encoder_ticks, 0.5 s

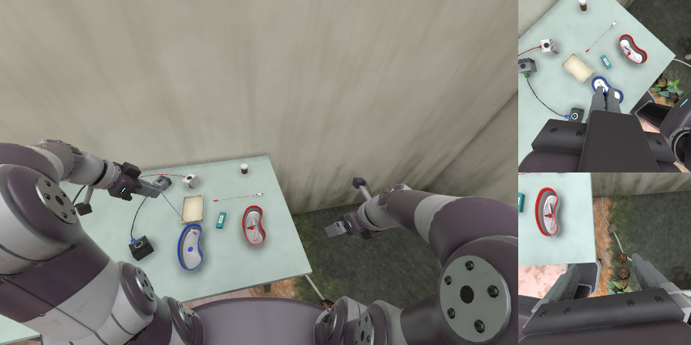R joints 26 -13 4 140 23 36 118, 315 -258 1076, 33 9 -94, 31 -95 2, 94. L joints 40 7 -5 114 -145 -66 77, 386 313 1156, 37 -37 -85, -73 -69 -2, 8. Torso joints 696. Base. Camera 24 0 1577, 73 0 -69, 0 -100 0
2348,1896,2096,3639,2306,2456,3394,94,2507,2129,1991,3343,397,1300,2930,8,696,0,0,2048

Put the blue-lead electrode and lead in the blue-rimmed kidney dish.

2348,1896,2096,3639,2306,2456,3394,94,2643,1990,2017,3501,373,1270,2797,0,696,0,0,2048
